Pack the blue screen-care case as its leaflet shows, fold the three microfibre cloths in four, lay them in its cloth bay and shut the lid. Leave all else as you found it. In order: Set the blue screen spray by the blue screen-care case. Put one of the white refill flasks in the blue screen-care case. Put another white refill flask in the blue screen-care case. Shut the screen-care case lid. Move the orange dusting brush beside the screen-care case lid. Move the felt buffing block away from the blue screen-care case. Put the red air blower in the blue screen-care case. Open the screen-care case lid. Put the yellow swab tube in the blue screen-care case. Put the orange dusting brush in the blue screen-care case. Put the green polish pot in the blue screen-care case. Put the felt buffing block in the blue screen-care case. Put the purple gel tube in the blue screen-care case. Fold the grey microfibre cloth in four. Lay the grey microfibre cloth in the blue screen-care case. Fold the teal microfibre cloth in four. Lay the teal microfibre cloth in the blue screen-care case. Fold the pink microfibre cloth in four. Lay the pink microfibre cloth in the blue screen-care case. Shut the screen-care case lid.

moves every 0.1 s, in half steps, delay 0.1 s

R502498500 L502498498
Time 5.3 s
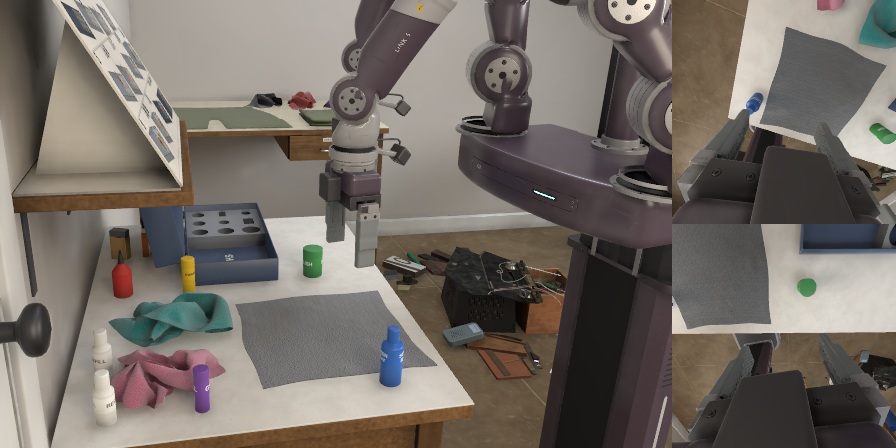C520 R514590551501600500460500591094e542469549 L509595478500600500461500592094e554485470

L519498483
L544496460
R504498498 L562494443
L567494437
L565494437
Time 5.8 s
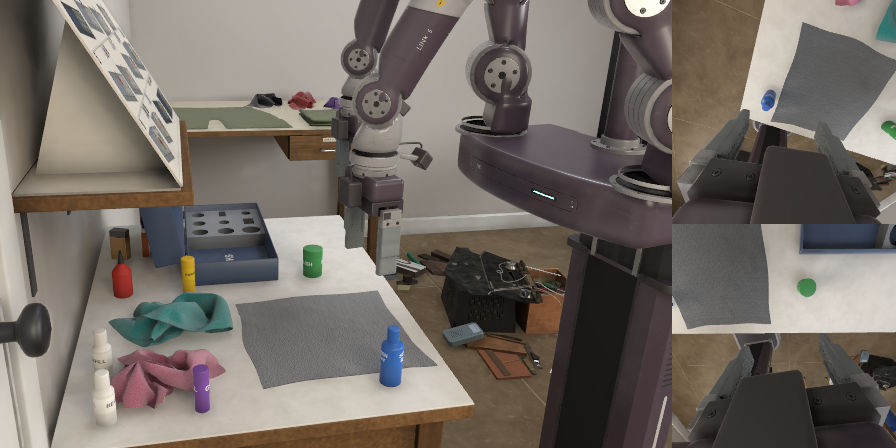C520 R514590551501600500460501592094e542469549 L518595469500600500461500592094e558481466

L566494439
L566494439
L565494437
L565494437
L565494437
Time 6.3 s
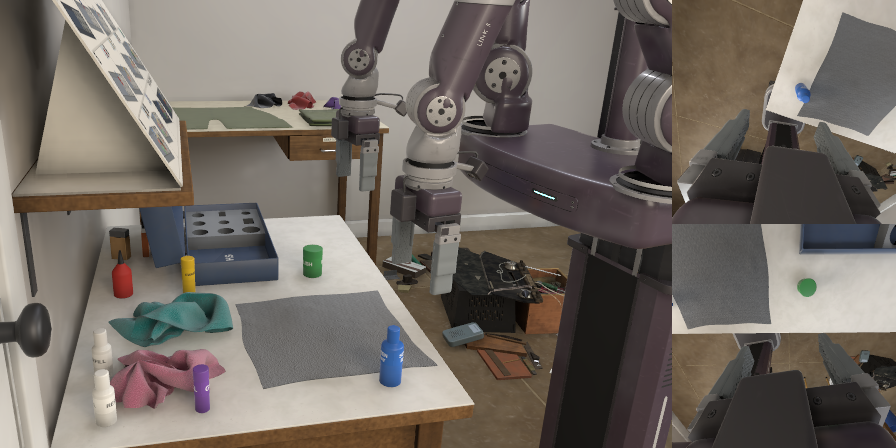C520 R514590551501600500460501592094e542469549 L535593453500600501461499592094e566475456

L567496437
L565496437
L566494439
L566494439
L565494437498498500500
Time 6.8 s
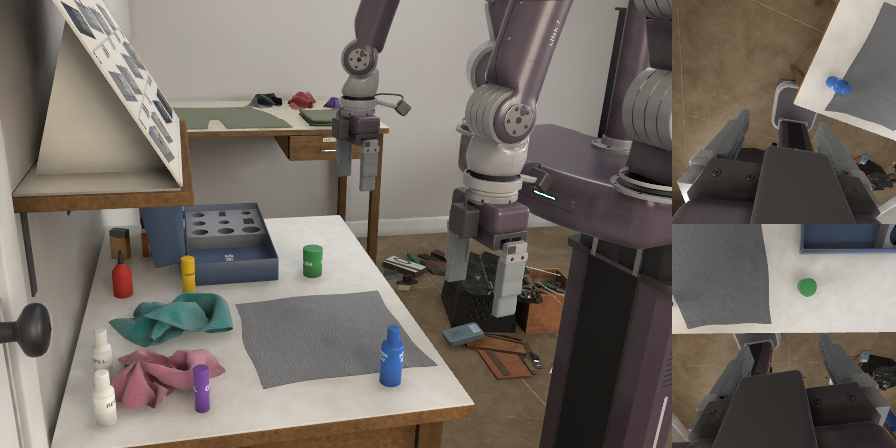C520 R514590551501600500460501592094e542469549 L552592437500600501461499592094e575471446

L567494437
L567494437
L565496437
L565496437
L565496437
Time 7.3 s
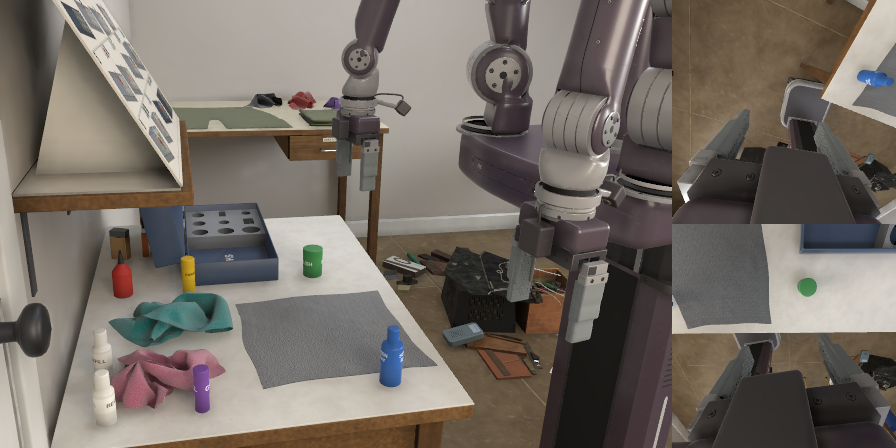C520 R514590551501600500460501592094e542469549 L568591421499600501460499592094e586469437

L550496454
L525496477
hold
hold
R502500496500498502497
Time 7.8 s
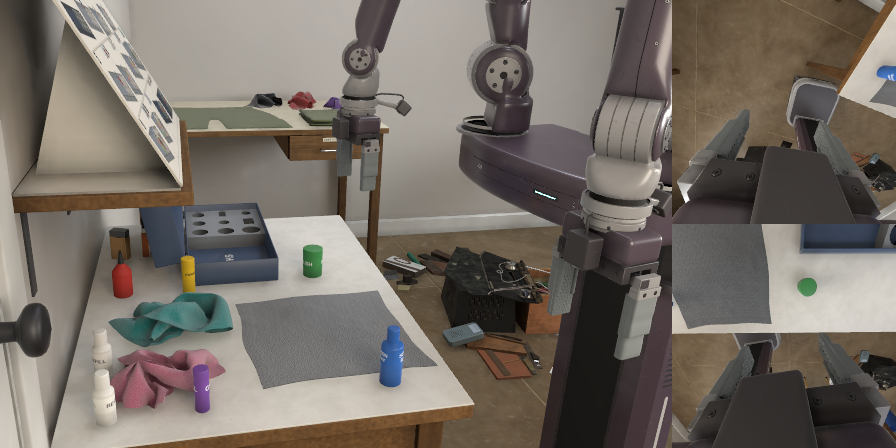C520 R514590551501600500460500592094e542469549 L576591413499600500460500592094e592468432

R513504465498494504500
R523510431494488508500
R531512415492482510500
R530512413492482512495
R530512413490482512500
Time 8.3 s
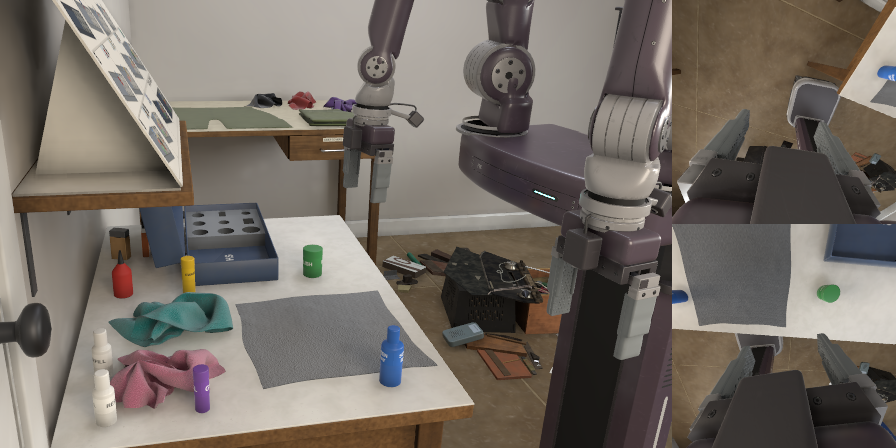C520 R519592537495600497451500587086e544469543 L576591413500600500460500592094e592468432

R528512413490482510500
R528510411490482510500
R528510411490482510495
R528512411490482510500
R526512411490482510497
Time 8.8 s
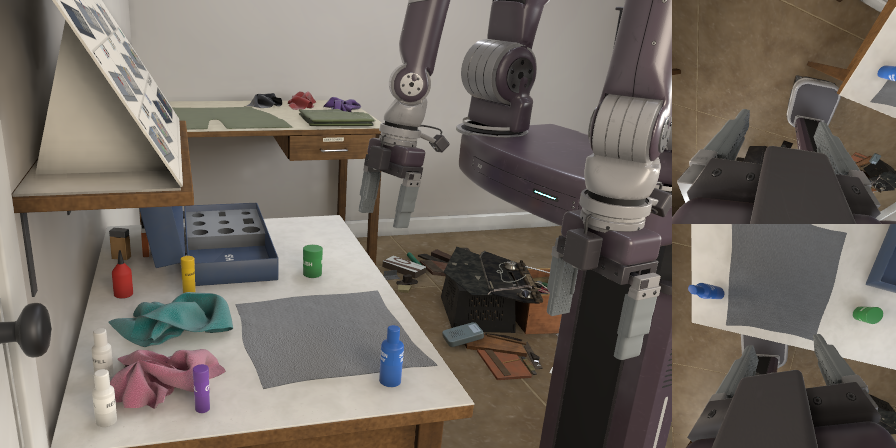C520 R526596514486598489438500578081e553473534 L576591413500600500460500592094e592468432

R522514409490484508500
R518520409490486506500
R512524409490486506500
R508526410490486506495
R506528412492488504500
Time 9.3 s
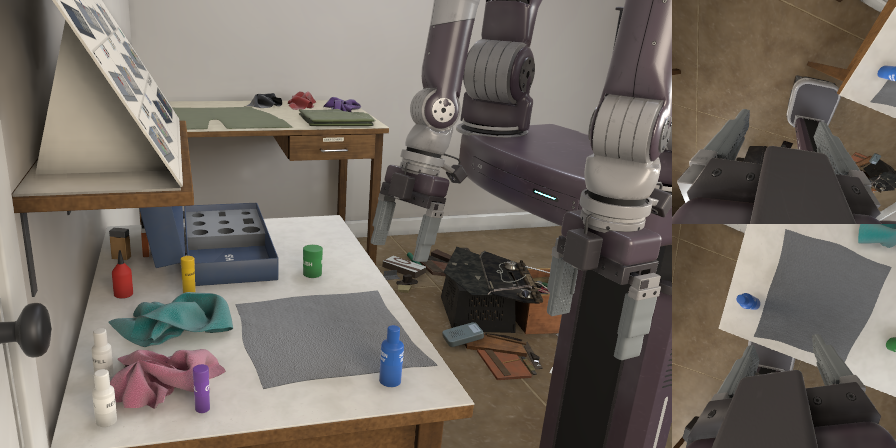C520 R530602491480596481428499569073e556480523 L576591413500600500460500592094e592468432

R504530412492488504497
R504530412492488504500
R505528418492488504500
R504516448
R501504480
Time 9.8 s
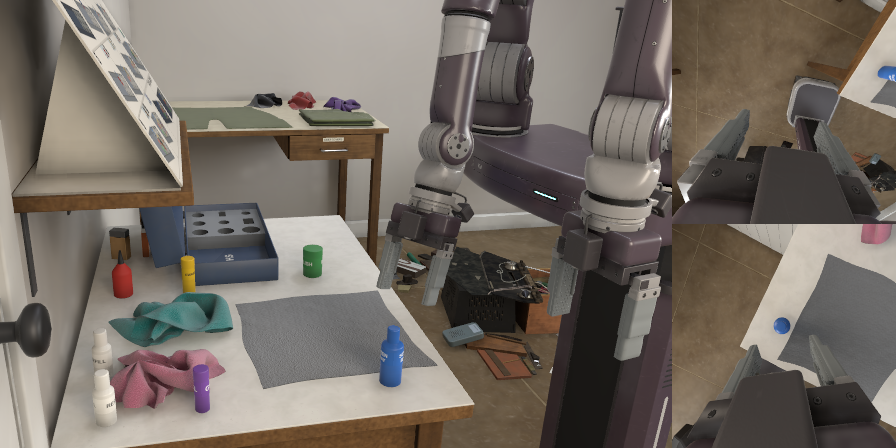C520 R531611470479594474421499562070e555491508 L576591413500600500460500592094e592468432

hold
hold
hold
hold
hold
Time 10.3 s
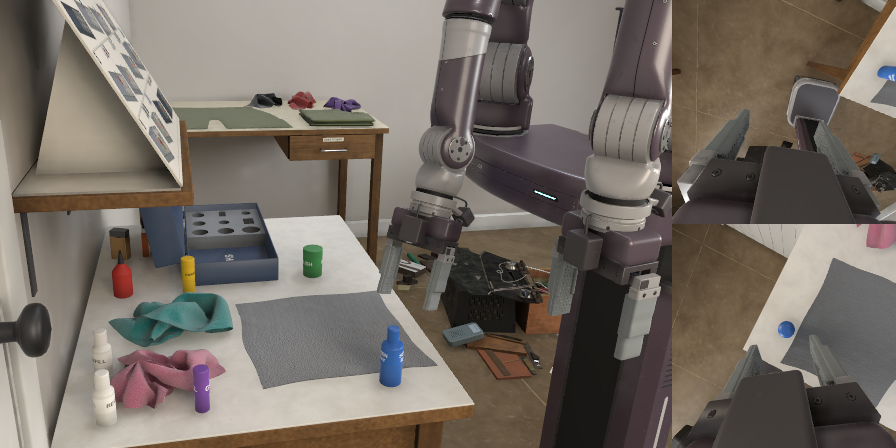C520 R531611469479594473421500562070e555492507 L576591413500600500460500592094e592468432

hold
hold
R496522498498500500496
R492548492498500500492
R490562490
R490560490500500500496
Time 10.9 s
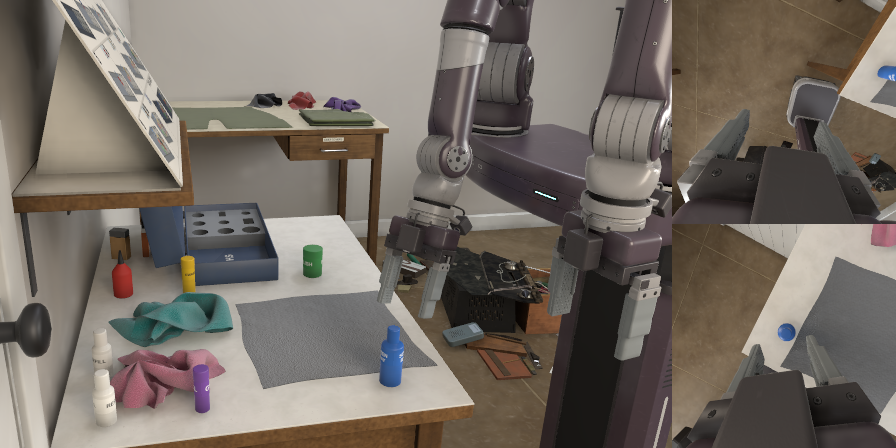C520 R530616468479594473421500561062e555497507 L576591413500600500460500592094e592468432

R490554492
R492548492500500500497
R494540492
R494530494
R496516496
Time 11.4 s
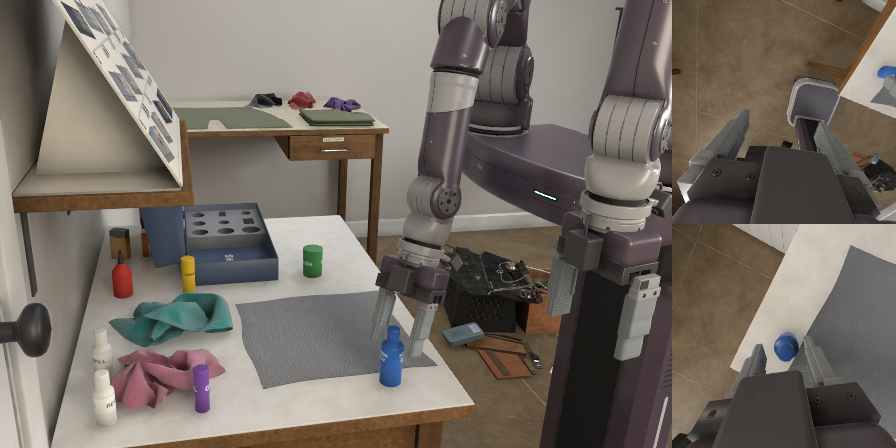C520 R528630465479594474421500561055e552511503 L576591413500600500460500592094e592468432

hold
hold
hold
hold
R500498502500500500496
hold
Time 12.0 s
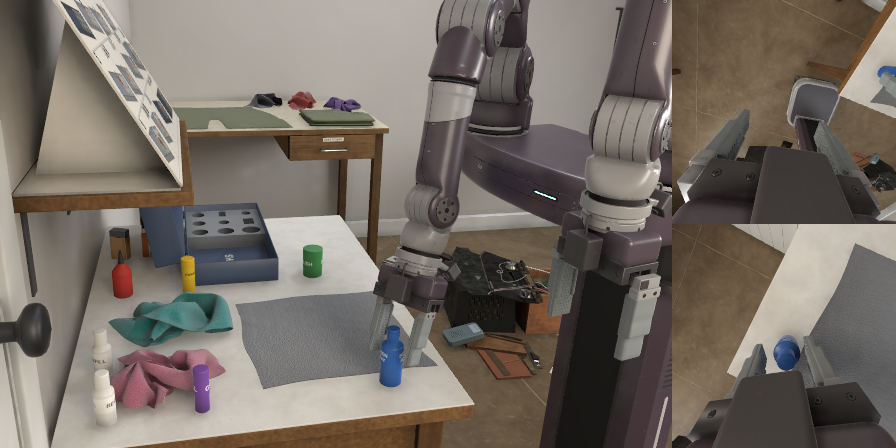C520 R527632464479594473421500561055e552513502 L576591413500600500460500592094e592468432

R502500504500500500496
R502500502500500500496
R500498502498500500496
R500498502498500500496
R500498502500500500496
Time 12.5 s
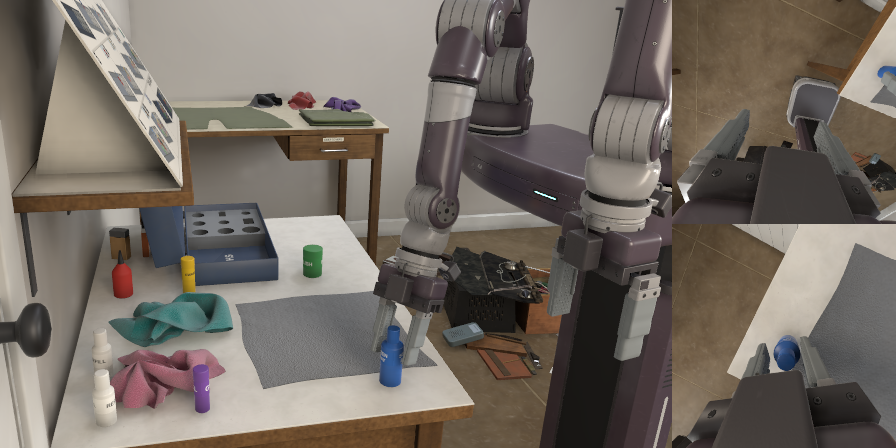C520 R527632464479594473421500561045e552513503 L576591413500600500460500592094e592468432

R502498502500500500496
R502498502500500500496
R500498502500500500496
R500498502500500502496
R500498502500500500496
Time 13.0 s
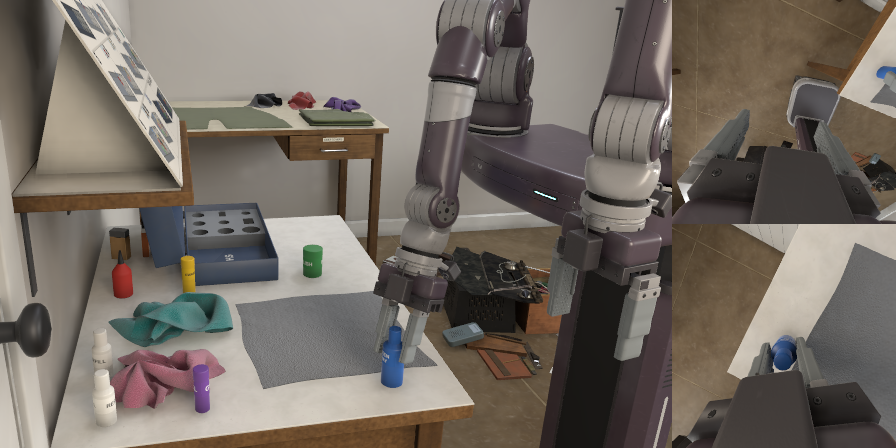C520 R527632464479594473421500561035e552513503 L576591413500600500460500592094e592468432

R502498502500500500500
R500498502500500500496
hold
hold
hold
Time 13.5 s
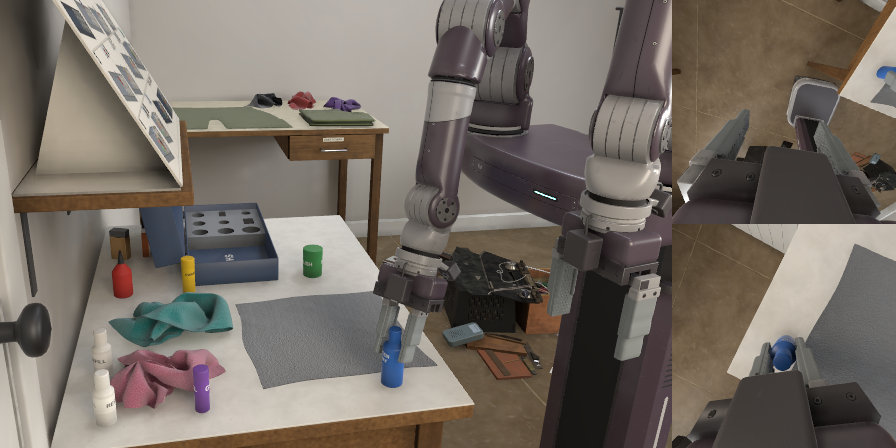C520 R527632464479594473421500561033e552513502 L576591413500600500460500592094e592468432

hold
R502472502
R502444502
R500428502
R500430504
R498438510
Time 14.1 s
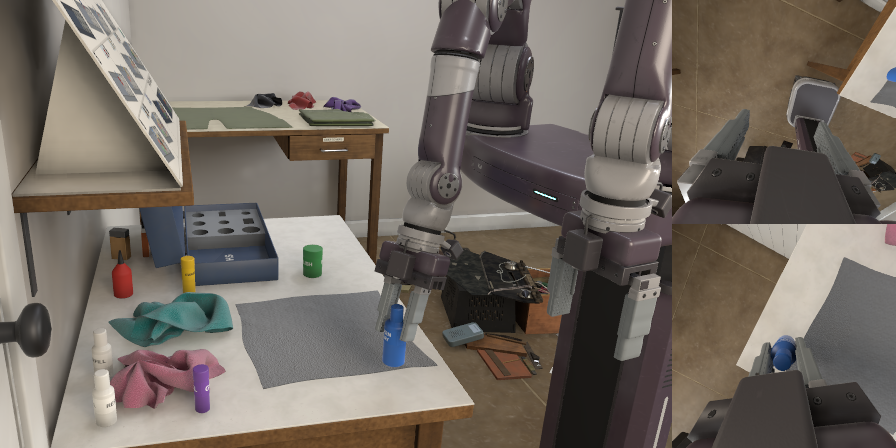C520 R527621464479594473421500561033e552504503 L576591413500600500460500592094e592468432

R495448520
R486458539500508500500
R478468561500516500500
R471480581500520500500
R466492595500522500500
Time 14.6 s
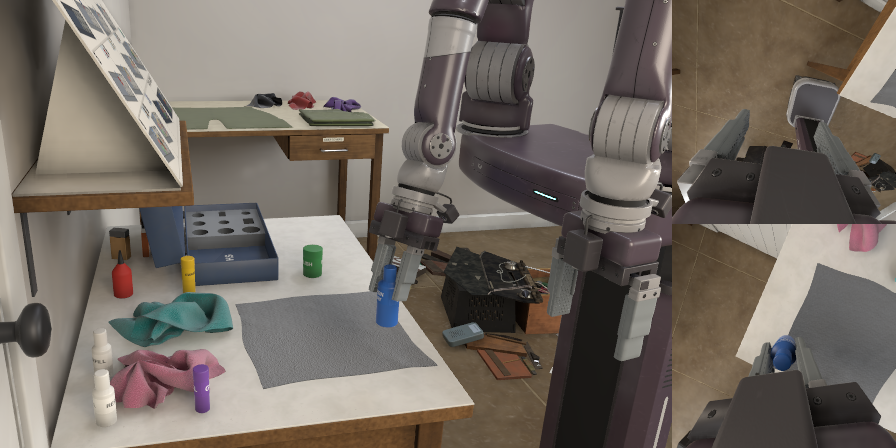C520 R524610473477594474426500567033e552492510 L576591413500600500460500592094e592468432

R464498602500524502500
R464500602502524502500
R466500599502524502500
R466500595502524500500
R466502597502522500500e477492531
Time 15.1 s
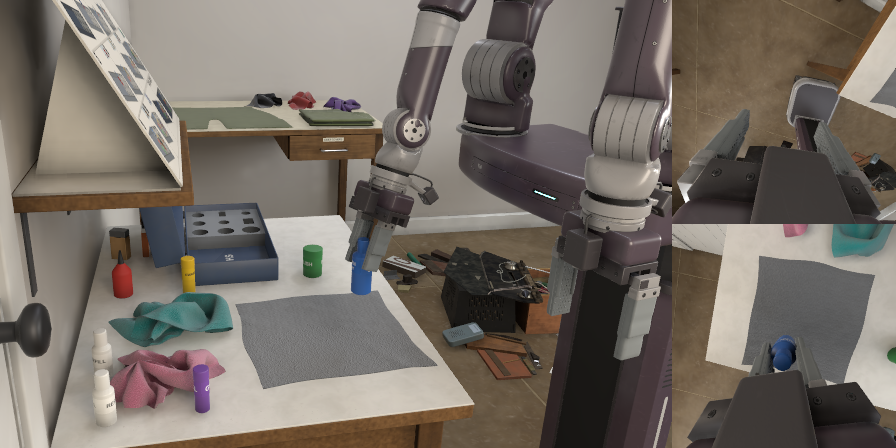C520 R515609498473594479441500581033e554492528 L576591413500600500460500592094e592468432

R458494596498522504500e445474520 Le500500504
R454488596496524504500
R462502608500524500500
R462500606502524500500
R464498606502524500500 L502498502
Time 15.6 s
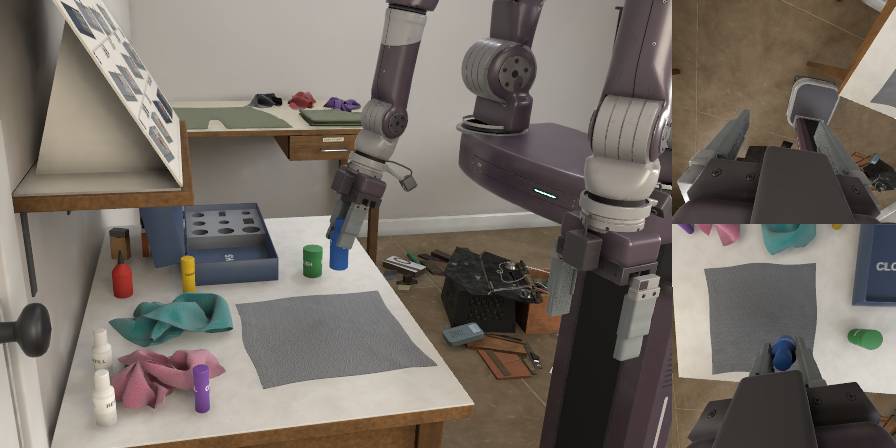C520 R505610524469594485458501591033e543489536 L576591413500600500460500592094e592468432

R464496604502524502500
R464498604504524502500
R464498602504524500500
R464496602502524500500
R464496604502524502500
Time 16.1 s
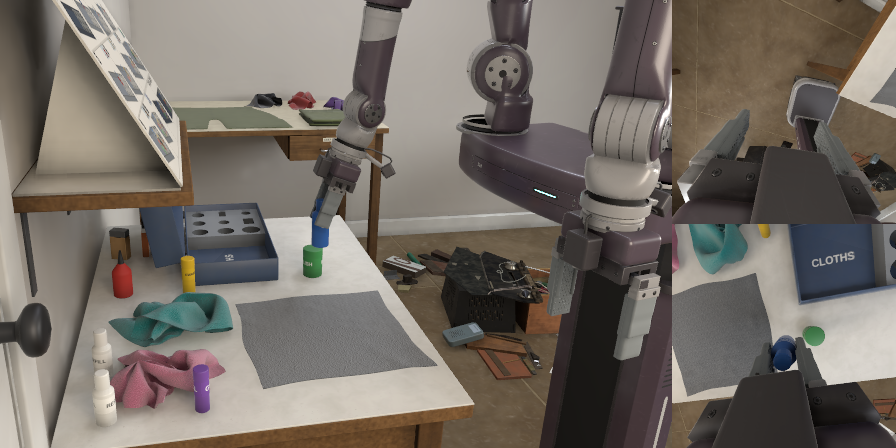C520 R496609549467594492477501597033e534488550 L576591413500600500460500592094e592468432

R464498604502524502500
R466498601502524500500
R466496599502524500500
R477496571502518500500
hold
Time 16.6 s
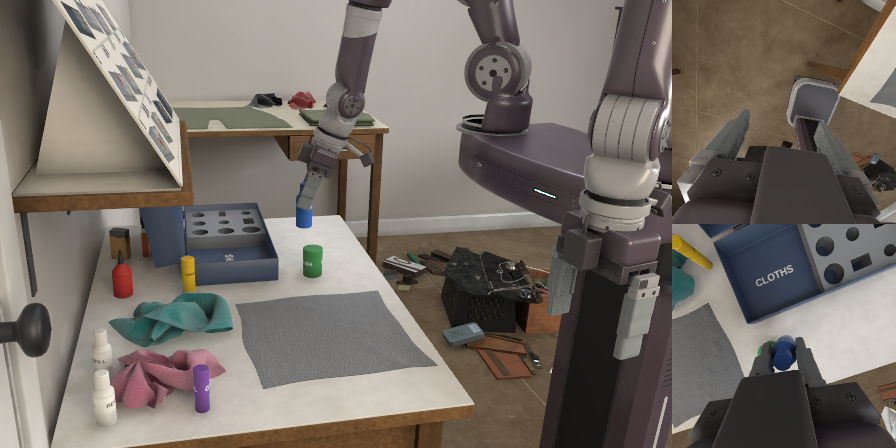C520 R487609575466594499498500600033e527489566 L576591413500600500460500592094e592468432

R498496506
hold
hold
B501493500
B503480500
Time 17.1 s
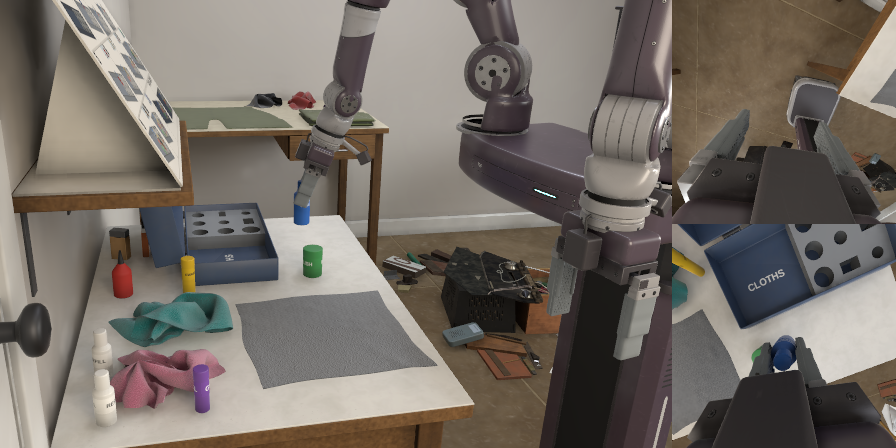C520 R487609577466594500500499600033e527489568 L576591413500600500460500592094e592468432

B506464501
B508452501
B508446501
B508448500
B507456500
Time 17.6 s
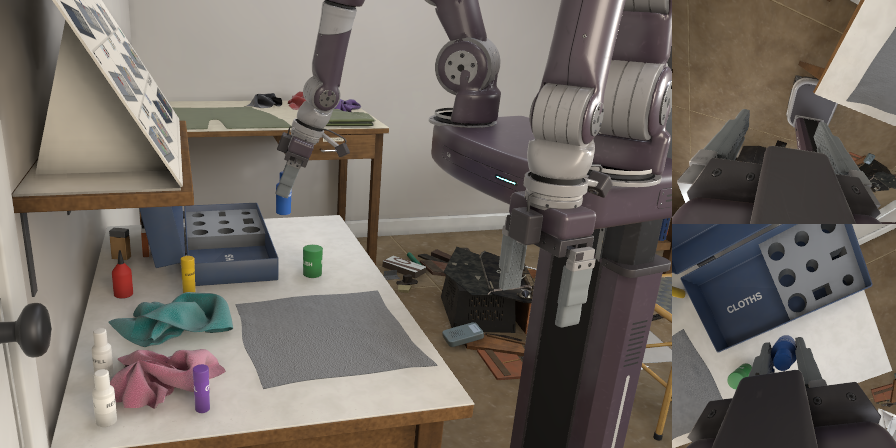C520 R474610596466594500500500600033e516489584 L564590432500600500460500592094e582468449

B505469501
B503485501
B507493504
B518489509
B531479516
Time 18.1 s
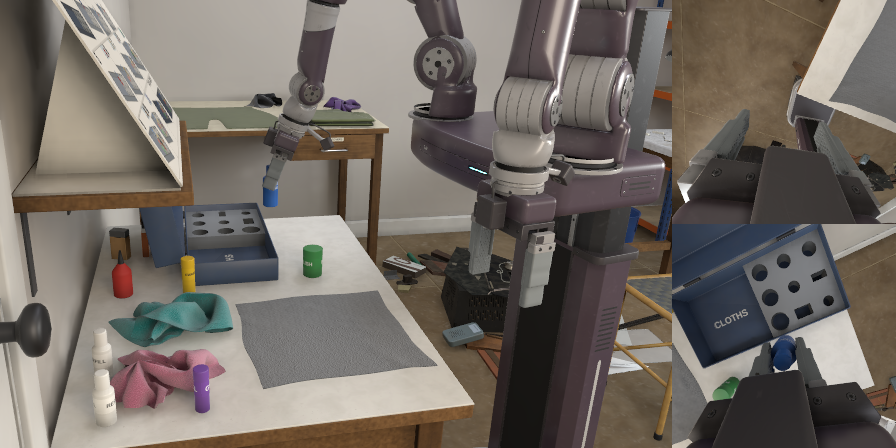C520 R467608603465594500499500600033e508489595 L558591441499600500459500591094e573469460

B541473521
B544471522
B540473520
B529479515
B515490508
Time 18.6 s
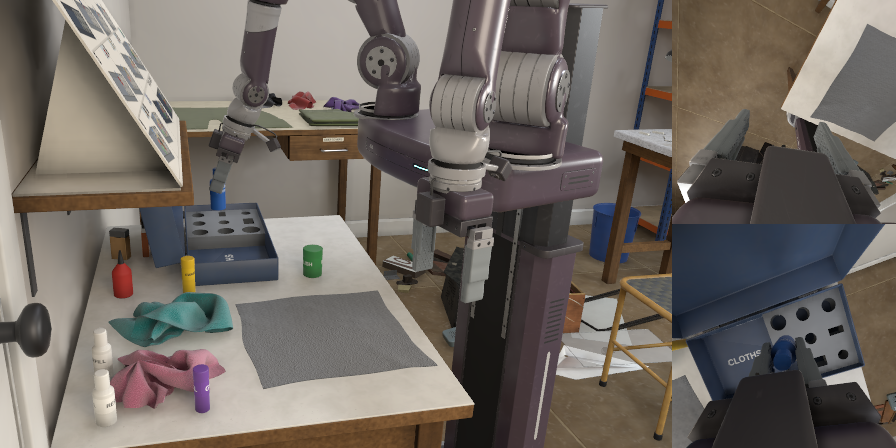C520 R436610599467594497492500600033e480489593 L538591443500600500453501588094e556468463

hold
hold
hold
hold
hold
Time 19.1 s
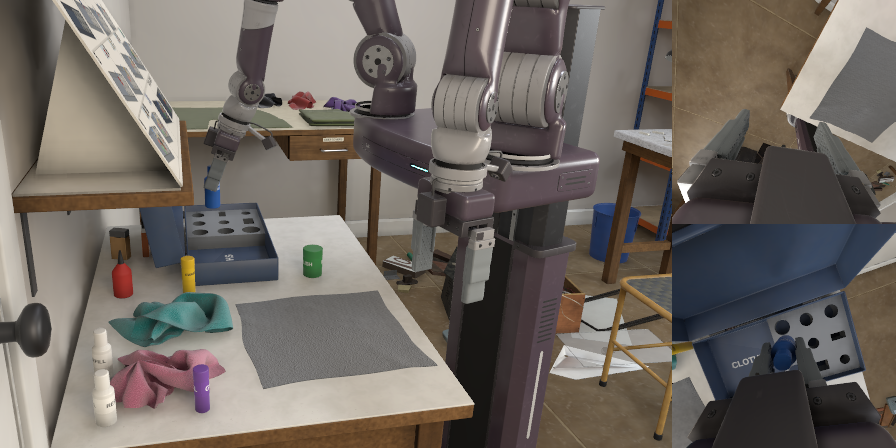C520 R436609598466594497491500600033e476489592 L539591443499600500452500588094e553468463

hold
hold
hold
R490512496
R476530493
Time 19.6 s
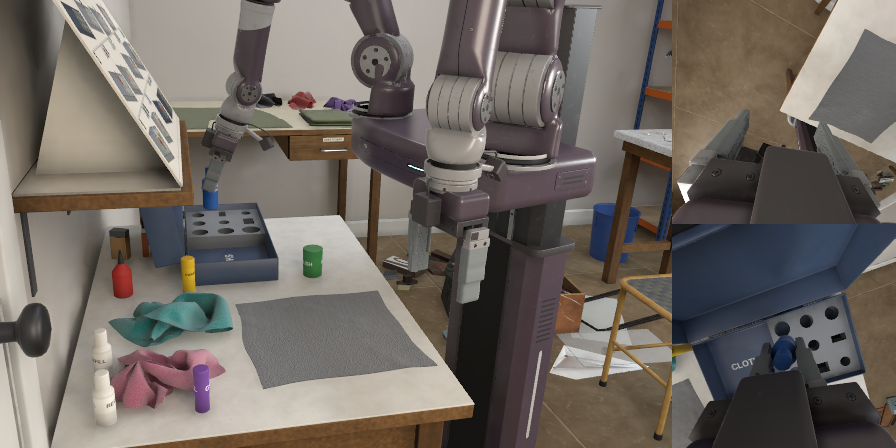C520 R434609598466594497491500600033e475489592 L538591443500600500452500588094e552468463

R468540492
R470538493
R480532493
R492526496
R498522500
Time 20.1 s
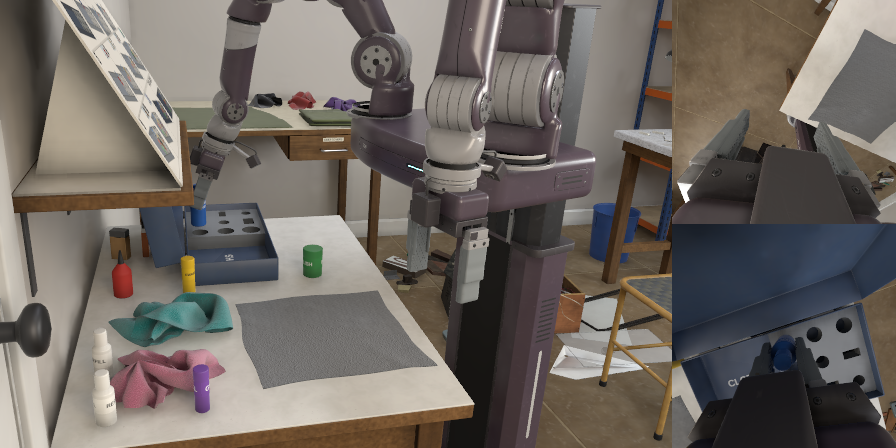C520 R427619596466594497491500600033e469498591 L538591443500600500452500588094e552468463

R502520500
R502510500
hold
hold
hold
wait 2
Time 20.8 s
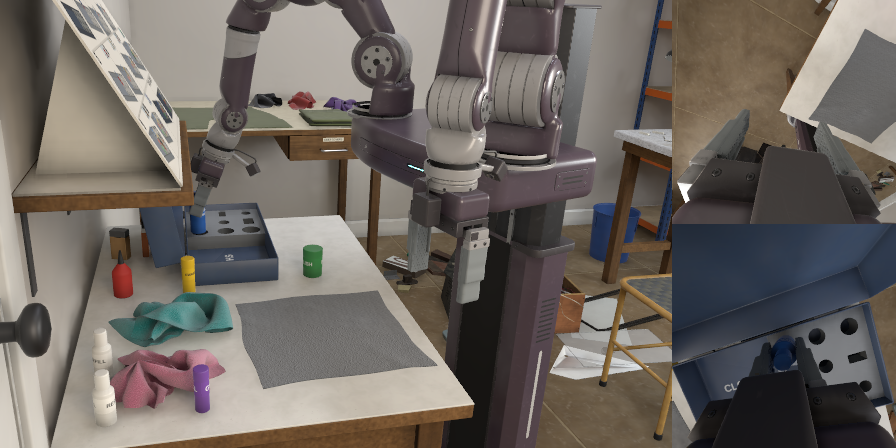C520 R427623596466594497491500600033e468503592 L538591443500600500452500588094e552468463

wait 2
R504498500
R506500500
R506502500
R504504500
R502506500
R502506500
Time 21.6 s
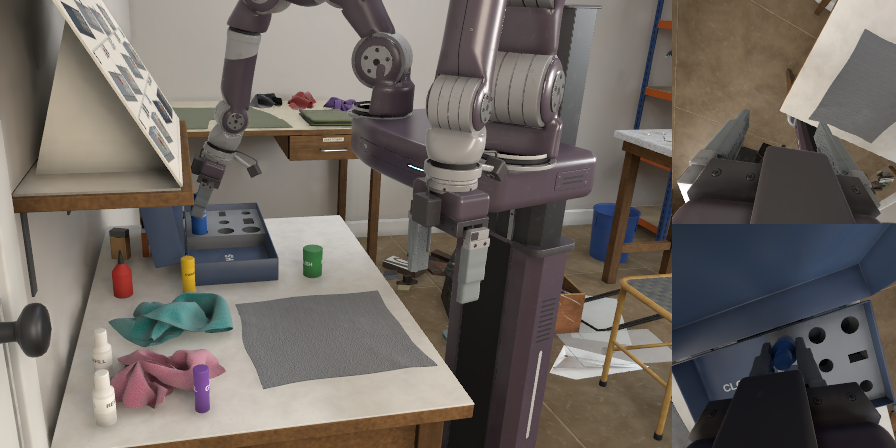C520 R428624596466594497491500600033e468503592 L538591443500600500452500588094e552468463

R502508500
R502506500
hold
R502500500
hold
